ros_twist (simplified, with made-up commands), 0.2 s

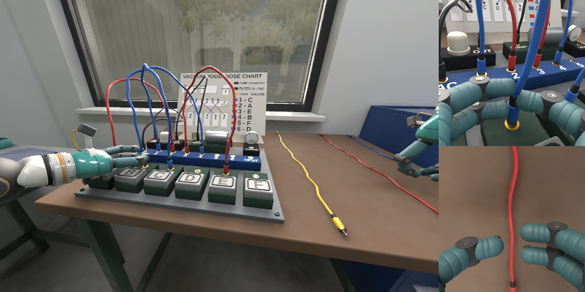R 486 -471 51, -2 0 -100, -14 -99 0, 14, tips 0 -16 130, 12 15 131, -12 15 131. L 565 208 73, 81 -55 -20, -55 -83 6, 2, tips 0 12 129, 12 -5 130, -12 -9 130. Base. Head 0 23. Camera 200 0 252, 92 0 -39, 0 -100 0

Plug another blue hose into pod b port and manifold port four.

right_twist: {linear: {x: 0.000, y: 0.000, z: 0.000}, angular: {x: 0.00, y: 0.00, z: 0.00}}
right_gripper: {position: 0.014}
right_thumb: {thumb_x: 0.000, thumb_y: 0.000, thumb_z: 0.000}
right_index: {index_x: 0.000, index_y: 0.000, index_z: 0.000}
right_middle: {middle_x: 0.000, middle_y: 0.000, middle_z: 0.000}
left_twist: {linear: {x: 0.002, y: 0.004, z: -0.045}, angular: {x: 0.00, y: 0.00, z: 0.00}}
left_gripper: {position: 0.000}
left_thumb: {thumb_x: 0.000, thumb_y: 0.000, thumb_z: 0.000}
left_index: {index_x: 0.000, index_y: 0.000, index_z: 0.000}
left_middle: {middle_x: 0.000, middle_y: 0.000, middle_z: 0.000}
cmd_vel: {linear: {x: 0.000, y: 0.000}, angular: {z: 0.00}}
head: {pan: 0.00, tilt: 0.00}
